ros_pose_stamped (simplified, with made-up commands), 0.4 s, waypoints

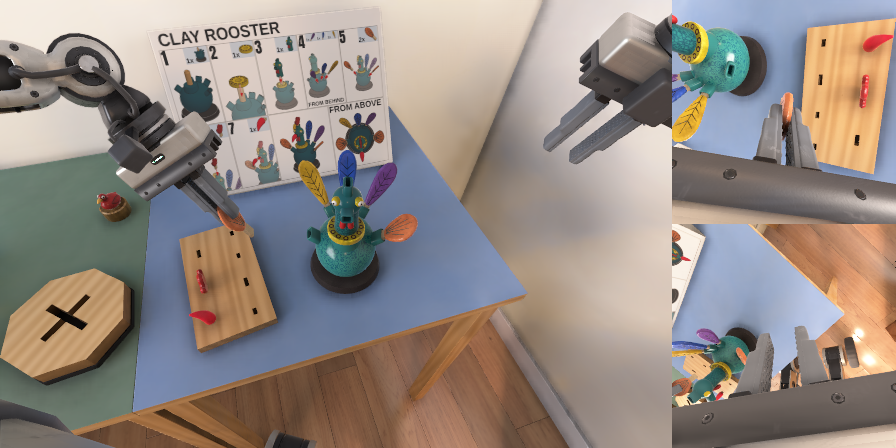R 482 -170 233, 16 26 -95, -13 -95 -28, 23. L 377 236 129, -4 -53 -85, -39 79 -48, 6. Base. Head 13 50. Camera 115 18 468, 62 15 -77, 23 -97 0
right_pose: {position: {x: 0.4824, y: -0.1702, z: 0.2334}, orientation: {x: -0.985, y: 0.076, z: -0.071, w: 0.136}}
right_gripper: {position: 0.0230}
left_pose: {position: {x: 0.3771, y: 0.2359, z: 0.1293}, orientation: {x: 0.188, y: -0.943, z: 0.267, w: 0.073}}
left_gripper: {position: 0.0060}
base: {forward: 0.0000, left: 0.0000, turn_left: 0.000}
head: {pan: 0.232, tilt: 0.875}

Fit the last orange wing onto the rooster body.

right_pose: {position: {x: 0.4824, y: -0.1702, z: 0.2336}, orientation: {x: -0.985, y: 0.076, z: -0.072, w: 0.136}}
left_pose: {position: {x: 0.3834, y: 0.1901, z: 0.1374}, orientation: {x: 0.121, y: -0.913, z: 0.386, w: 0.043}}
left_gripper: {position: 0.0003}
base: {forward: -0.0001, left: 0.0000, turn_left: 0.000}
